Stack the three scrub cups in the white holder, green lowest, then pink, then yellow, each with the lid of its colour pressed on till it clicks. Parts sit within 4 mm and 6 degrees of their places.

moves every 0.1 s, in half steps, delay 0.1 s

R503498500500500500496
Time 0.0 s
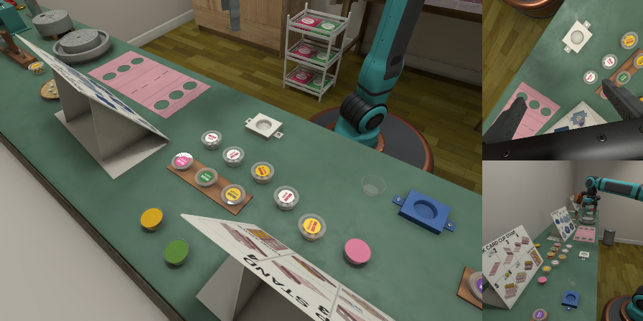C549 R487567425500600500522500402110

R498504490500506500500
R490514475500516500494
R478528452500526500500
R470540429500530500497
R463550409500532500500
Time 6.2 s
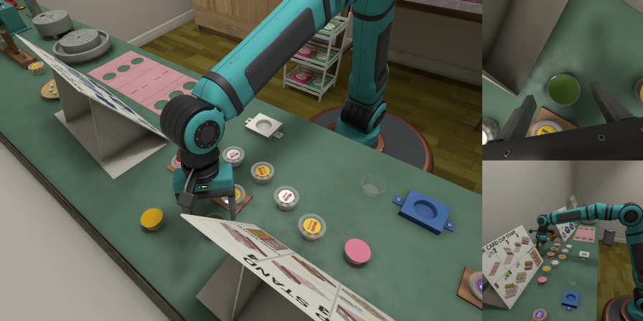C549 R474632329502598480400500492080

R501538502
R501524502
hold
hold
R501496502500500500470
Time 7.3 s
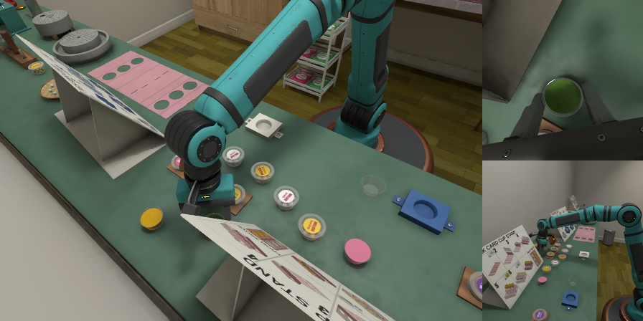C549 R474639328502598480400500492054

hold
hold
hold
R501478502
R503456508
R511434529
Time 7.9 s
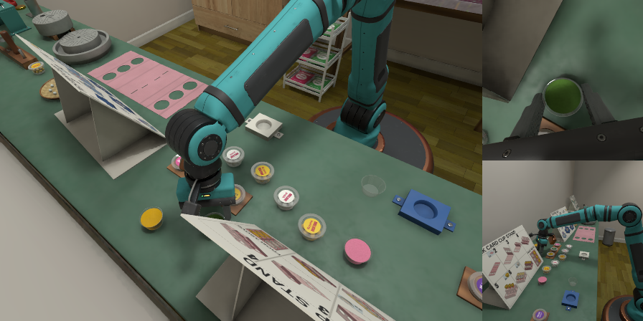C549 R474638328501598479400500492054

R520428557
R530442589
R538462610
R543482624
R545492627
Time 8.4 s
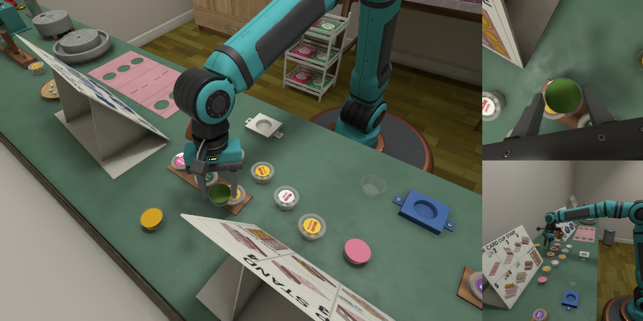C549 R478627341501598479400499492054

R546494629502500499500
R546494629
R546494629
R546496629
R546496629
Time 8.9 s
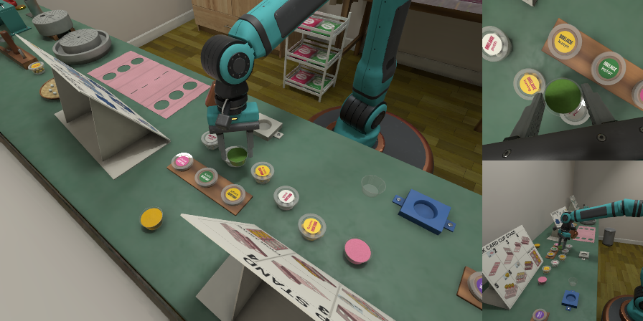C549 R488626371502598479400500492054

R545496630
R545494630
R545494627
R544496623
R540496613
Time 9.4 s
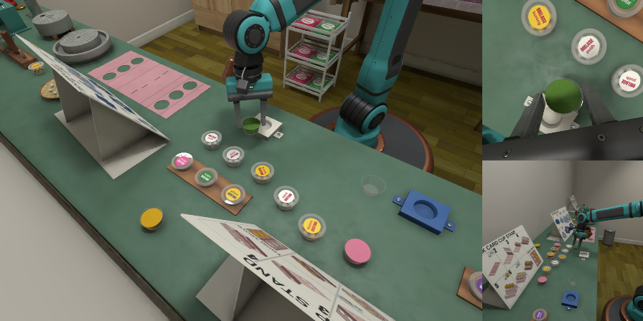C549 R498625398502598479400500492054

R534496594
R525496570
R514498541
R508498519
hold
